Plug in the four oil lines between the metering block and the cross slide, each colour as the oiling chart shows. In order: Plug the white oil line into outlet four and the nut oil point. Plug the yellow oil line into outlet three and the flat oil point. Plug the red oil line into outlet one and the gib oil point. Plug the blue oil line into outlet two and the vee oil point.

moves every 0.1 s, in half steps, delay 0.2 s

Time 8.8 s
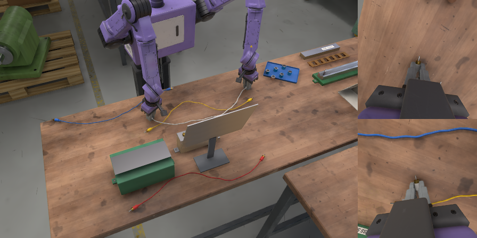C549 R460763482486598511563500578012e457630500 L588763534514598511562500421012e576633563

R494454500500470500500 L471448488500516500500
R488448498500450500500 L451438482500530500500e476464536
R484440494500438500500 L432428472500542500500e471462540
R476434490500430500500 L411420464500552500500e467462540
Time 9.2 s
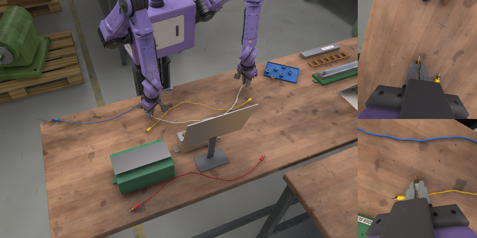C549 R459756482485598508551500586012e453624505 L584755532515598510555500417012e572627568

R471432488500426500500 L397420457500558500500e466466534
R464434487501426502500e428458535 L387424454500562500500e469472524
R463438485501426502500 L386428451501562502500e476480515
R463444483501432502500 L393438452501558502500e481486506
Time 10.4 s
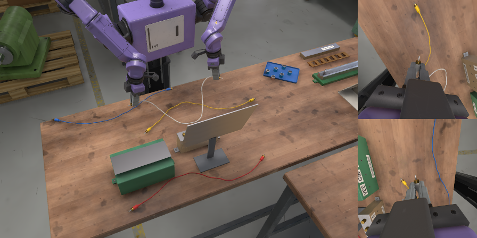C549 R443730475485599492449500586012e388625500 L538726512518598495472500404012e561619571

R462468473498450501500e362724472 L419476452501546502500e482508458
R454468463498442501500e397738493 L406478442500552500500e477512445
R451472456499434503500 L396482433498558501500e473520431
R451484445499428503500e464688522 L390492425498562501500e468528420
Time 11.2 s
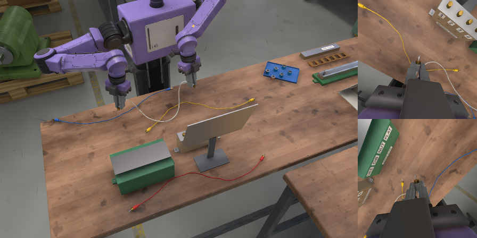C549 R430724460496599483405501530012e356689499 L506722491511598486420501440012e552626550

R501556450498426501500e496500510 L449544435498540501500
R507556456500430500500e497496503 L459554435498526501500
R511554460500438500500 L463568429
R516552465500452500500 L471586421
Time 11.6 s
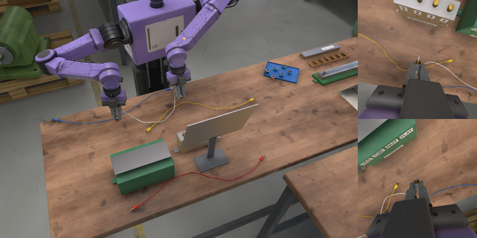C549 R429732451502598483401500488012e355690501 L495729479507598484407500462012e547635537

R521556463500468500500 L482594416
R533568456 L495592417e467588447
R544574445 L509578424e479584457
R547566437 L519558433
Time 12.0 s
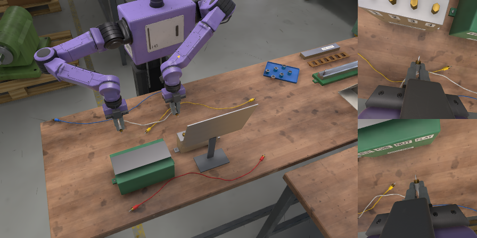C549 R432742444505599484406499465012e357682496 L490744465507599484407500464012e539649526

R543548438499500498500 L523538442
R531528450 L522520454
R520512465 L515510468
R510502483 L507502482
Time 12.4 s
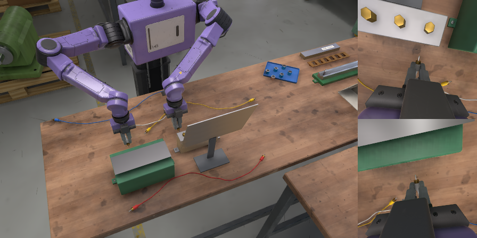C549 R439752434505599484407499465012e370665483 L494752455506598484407500464012e537659522

R506498493
hold
R500500500500500500500
hold
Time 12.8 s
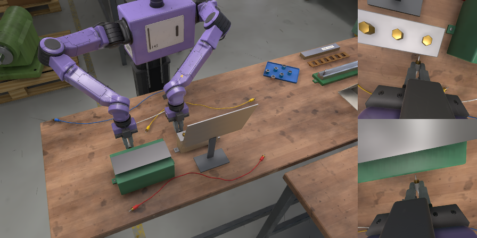C549 R440752432506598483406500465012e372664482 L494752452506598483407500464012e536661521

hold
hold
hold
hold
R502500495 L500500496500502500500
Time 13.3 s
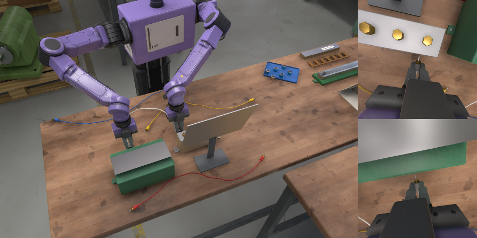C549 R440752431506598484406500465012e372664482 L494752452507598483407500464012e536661521

R502500490 L500500489
R505500485 L500500485
R506500484 L504500483
R507500482 L506500482
R506500484497500499500 L506500484
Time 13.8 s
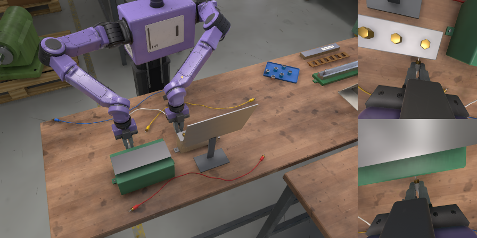C549 R441752429506598484406500465012e374663480 L495752450506598483406500465012e536662521

R504500490
hold
hold
L501502497
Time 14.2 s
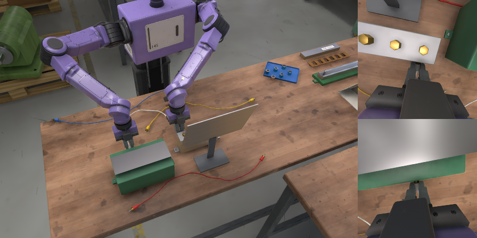C549 R441752428506598483406500465012e375662480 L495752448506598483406500465012e535664521

hold
R501502497 L501502497
R503502492 L503502492497500499500
R508502483500500500500 L506502484
R512502471497500499500 L510504472
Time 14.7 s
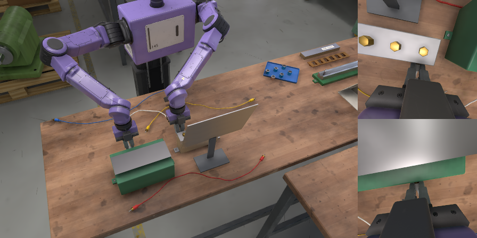C549 R442752427506598482406500465012e375662479 L495752448507598483406500465012e535664520

R515504463 L515504463497500499500
R515504468 L513504464
hold
hold
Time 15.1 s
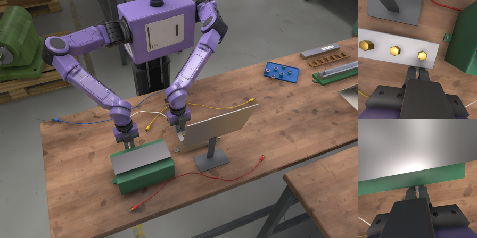C549 R442752426506598483406499465012e379661477 L496752446507598483406501465012e534667520

R512504471 L511504469
hold
R511504474 L511504474
R507502486499500498500 L505502485496500500500e510492502
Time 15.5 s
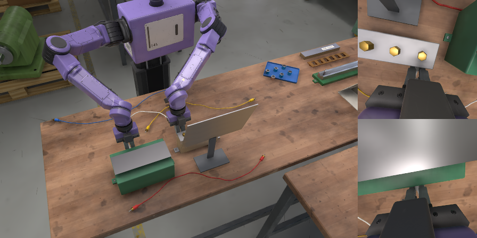C549 R442752426506598483406499465012e379661477 L496752446507598484406501465012e533667520

R502500499 L502500499498500501500
R501498502 L498500501
R501500502500500500500
hold
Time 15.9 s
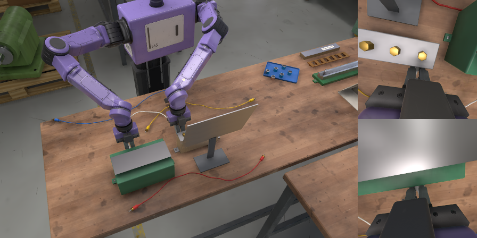C549 R442752426506598483406500465012e377661478 L496752446507598483406500465012e535665520

hold
hold
R502500499501500497522 L500500500500500500522
hold
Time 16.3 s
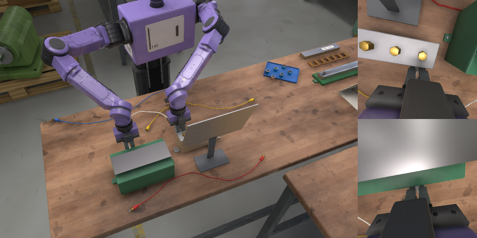C549 R442752426506598483406499465012e377661478 L496752446507598483406500465012e535665520

R503500501 L501500502
R501500502500498500500
R501494502 L500490504
R499488503 L498472512
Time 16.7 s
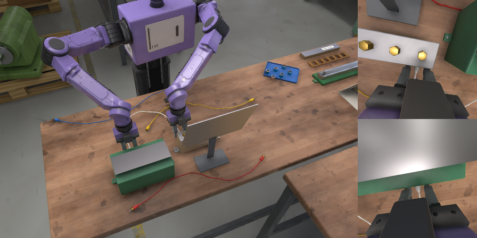C549 R442752426507598483406500465034e377661478 L496752447507598483406500465034e535665520

R497478508e487502510 L504454524
R497470512500502500500e482502514 L518448542500496500500
R496466517500504500500 L537454556500488500500
R497468519500508500500 L552466562500476500500
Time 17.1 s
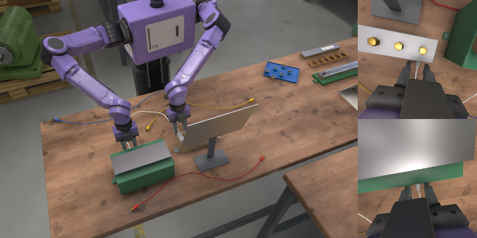C549 R442749427507598483406500465034e375661480 L497746450507598483406500465034e538659522

R498472525500514500500 L575480568501460502500e549434540
R500474535501520502500 L598490578503444501500e555434548
R503476549501526502500 L616496585503432501500e558436556
R509480563501532502500 L630500591502428499500e554438560
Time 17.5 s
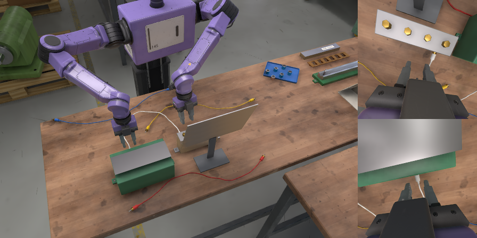C549 R441744431505598483404500471034e372661483 L508742461509598484415499447034e546647529

R519488575500536500500 L636502590502426499500e551444563
R525496580500540500500 L637506588502426499500e548452562
R532506580500540500500 L638508585502424499500e545460561
R536512576500540500500 L639510582502424499500e545468559
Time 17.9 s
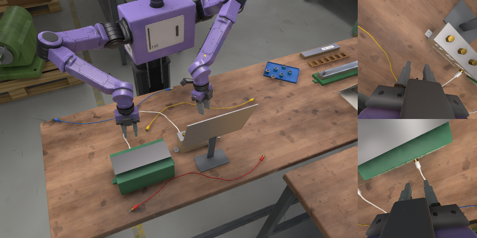C549 R444742442502598482400500491034e372658485 L530742476515598490444500417034e555637540

R539516571502540499500 L640512580500424500500e542474558
R539518566502538499500 L640514580500426500500e542480554
R536520561502534499500 L639516578500426500500e541486550
R533520551500530500500 L637516577502426499500e539492546
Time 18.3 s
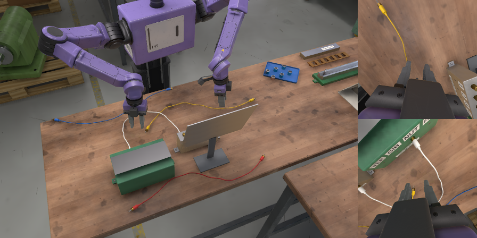C549 R450744455497598482401500515034e379651482 L553744490517598497485499401034e563632550

R527522543500526500500 L631520573502430499500e537500541
R524524536502522499500 L621520566502436499500e534506534
R518524527502518499500 L604522556502444499500e530510524
R515524520502516499500 L584522545502454499500e524512516
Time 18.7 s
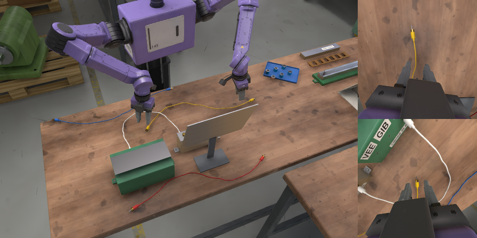C549 R455748463494598483405500531034e389646478 L576747502517599504526500404034e570631557

R507522512500512500500 L561522531502468499500e520512507
R505518507 L539522520500482500500
R501512502 L522518510499492498500
R500506500 L509512505
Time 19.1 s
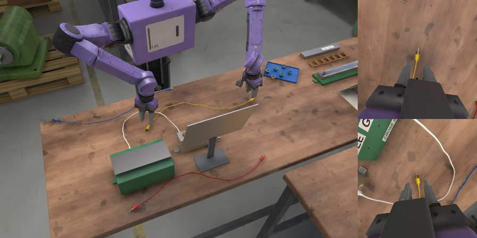C549 R457752465493598484408500538034e395646476 L588751508515599509547501412034e574634559

hold
hold
L500500500
hold
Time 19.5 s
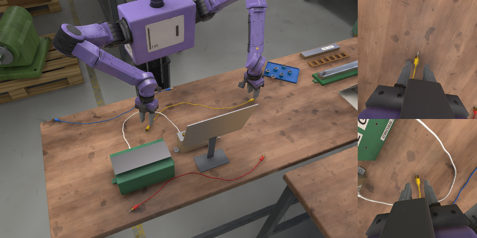C549 R457752465493598484408500538034e395646475 L589752509516598508548500412034e574634559

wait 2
R501516502e503512492 L501514502
R501532502 L501530502
R501548502 L502548504501500502500
R502552499 L501554502
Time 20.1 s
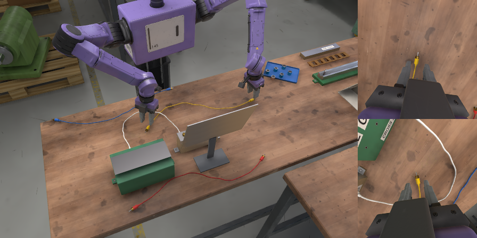C549 R457753466493598484408500538034e396647474 L589753509516598508548500412034e574635558

R500546500 L500548500
R501536502 L500536500
R499520503 L500520500
hold
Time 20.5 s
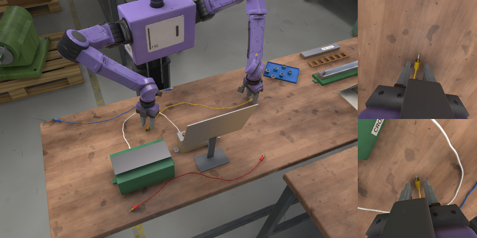C549 R458763466493598484408499538034e400651471 L589762509515598509548501412034e575640553

hold
hold
R500500500500500500466 L500500500500500500466
hold
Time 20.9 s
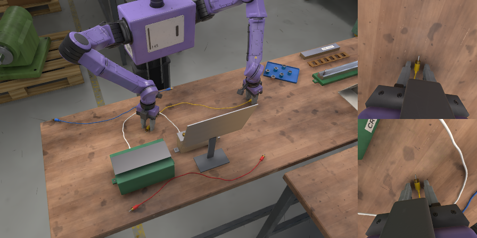C549 R457764466493598484408500538034e401651471 L589764509515599509548500412034e575640552

hold
hold
hold
hold
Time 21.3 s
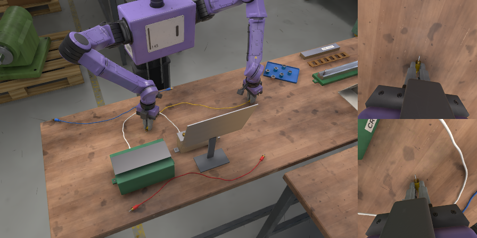C549 R457764466493598484408500538012e401651471 L589764509515599509548500412012e575640552

R499490498 L492482497e500490511
R499480498 L484466494e495480515
R497470497499496498500e475490513 L469454487500508500500e487472516
R491466499500492500500e466490517 L454456485500518500500e480472509
R484456494500486500500e449490524 L426460475500534500500e472472501
R474448489500480500500 L403462465500548500500e465472493
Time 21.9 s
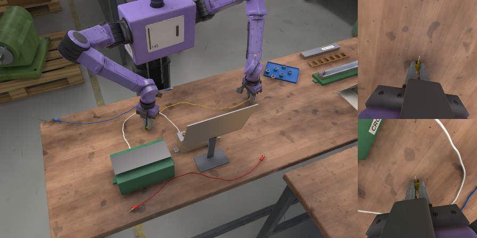C549 R457760465494598484407500537012e397650473 L586758508515599508546500411012e573637554

R460442478500472500500 L379464456500562500500e458476483
R446442469500468500500 L366470450500568500500e457482475
R434450456500464500500 L360476446500572500500e456492469
R429462450500464500500 L360482446500572500500e459500465
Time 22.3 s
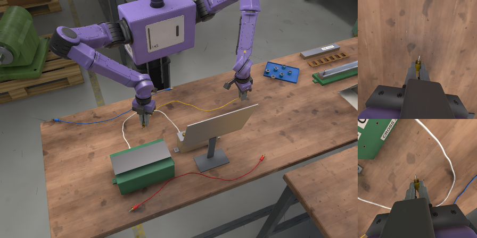C549 R453751463496598483403500525012e383650479 L570752502517598503519500402012e566632552

R426478442501464502500 L364488445501572502500e461508460
R429488439499466503500 L369490442499570503500e465514458
R437498444499470503500 L386496446499564503500e468518459
R450506449499474503500e459558531 L404498454499554503500e474522465
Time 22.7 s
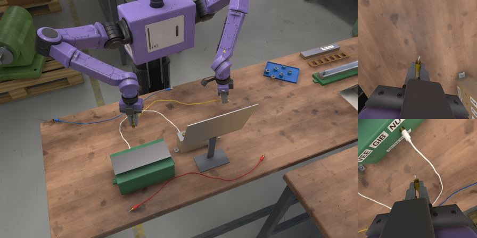C549 R440745455500599483400501504012e365661490 L546749493517598496476501403012e559633545

R458512457501476502500e501466513 L417500459500548500500e478522468
R460514452499476503500e529410501 L415500453500550500500e478530464
R461516443498474501500e531416496 L403504441498560501500e472538455
R469518437497474499500 L393508428499568503500e469552448
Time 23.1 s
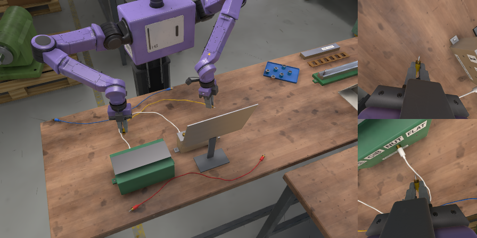C549 R432746446503599483401501488012e362661493 L529748485515598491446501416012e554637539

R475522437499474498500 L390510419499570503500e466562445
R485524443500478500500e499542481 L404510417500564500500e470566450
R493520448500480500500e502536480 L427512420498556501500
R503512460498486501500e512522477 L457512429498542501500
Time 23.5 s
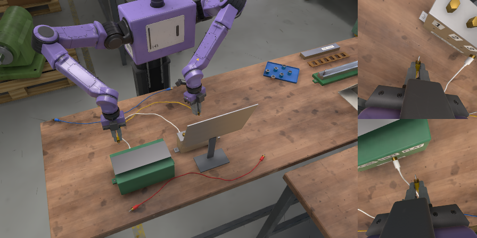C549 R426750435506598484404501471012e364660491 L509750471509599486416500447012e549647530

R508506468 L482510438498526501500
R510502476498496501500 L498506449498512501500
R507502482500498500500 L506504458
R503502488 L505502472
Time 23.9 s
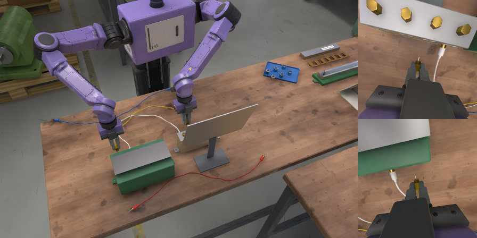C549 R427752429506598483406500465012e366662488 L503751461506599484407500464012e546656525

R502500495
hold
hold
hold
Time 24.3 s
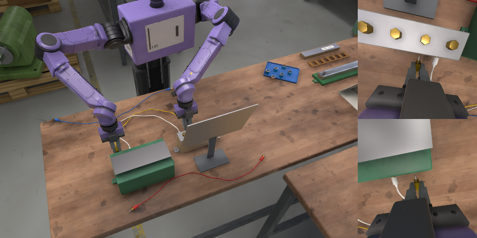C549 R427752427506598484407500464012e368661487 L504752456506598484407500464012e545658524

hold
hold
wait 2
R502500495 L503500497
R504500490 L506502489
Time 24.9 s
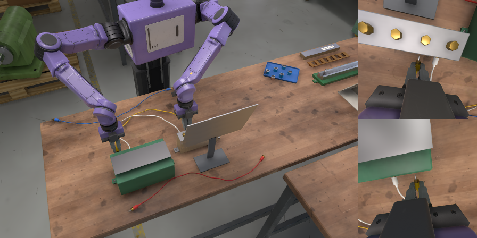C549 R427752427506598484407500465012e368661487 L504752456506598484407500464012e545658524

R505500485 L508502483
R506500484 L507502482
R508500483 L508500483
R506500484497500499500 L506500484
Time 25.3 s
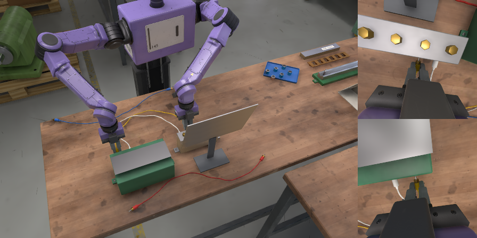C549 R428752425506598484407500465012e370660485 L505752454506598484407500464012e545659523

hold
hold
hold
R501500497
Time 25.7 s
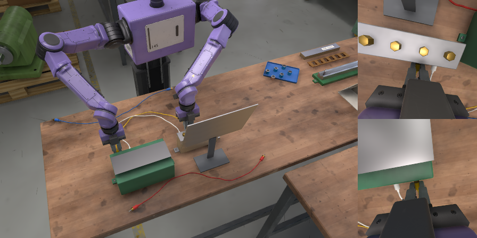C549 R429752423507598483407500464012e371660484 L506752452506598484407500464012e545660523

hold
R501500497 L501502497
R503502492 L503502492499500498500
R506502484 L508502483497500499500
R512502471497500499500 L512502471
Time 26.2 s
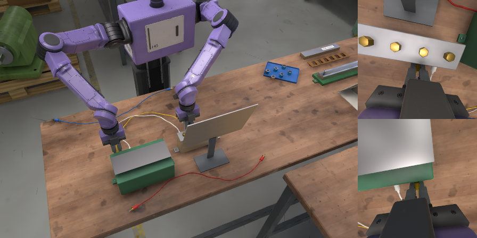C549 R429752423507598483407500464012e372660484 L506752452506598483407500464012e544661523

R514504461 L516504461497500499500
R514504466 L514504466497500499500
L512504467
hold
